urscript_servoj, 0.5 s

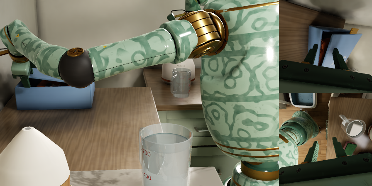R joints 103 32 -77 127 142 -124 73, 373 -99 149, 0 0 -100, 91 -42 0, 40. L joints 66 69 -44 79 120 -77 69, 606 451 116, 52 -39 -76, 53 -55 65, 43. Torso joints 252. Base. Camera -543 1049 460, 69 -66 -31, -69 -72 0
servoj([1.7966, 0.5637, -1.3523, 2.2119, 2.4828, -2.1616, 1.2764]) # right
rq_move(163) # right
servoj([1.1556, 1.2020, -0.7685, 1.3869, 2.0931, -1.3506, 1.2101]) # left
rq_move(155) # left
set_torso([0.252])
set_base([0.000, 0.000, 0.0000])

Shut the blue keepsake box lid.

servoj([1.1478, 1.1816, -0.7708, 1.3382, 2.1272, -1.3693, 1.1933]) # left
set_base([0.000, 0.000, -0.0004])
